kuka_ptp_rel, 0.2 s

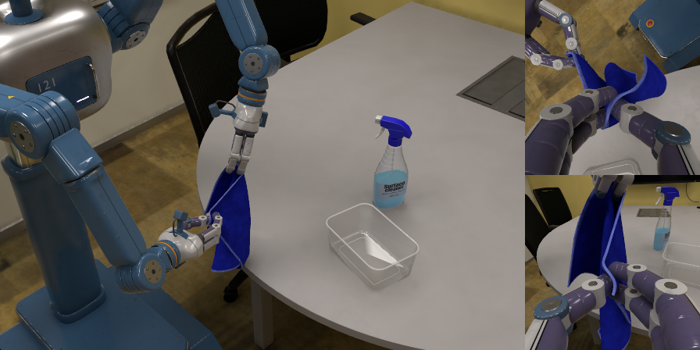R joints 102 -12 71 83 -83 -61, 533 92 210, -25 95 -21, 97 25 1, 0, tips 0 -4 145, 12 4 147, -12 2 147. L joints 149 14 111 16 -39 -61, 503 194 286, 1 -38 -92, -76 60 -26, 0, tips 0 5 145, 12 -4 148, -12 -5 146. Torso joints 778. Camera 1354 -531 1109, -58 55 -61, 71 71 -3

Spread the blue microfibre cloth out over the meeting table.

R: PTP_REL {A1 7.33, A2 2.99, A3 4.54, A4 -6.74, A5 1.61, A6 2.27}
L: PTP_REL {A1 -1.57, A2 0.19, A3 -1.82, A4 9.28, A5 -2.87, A6 -7.54}
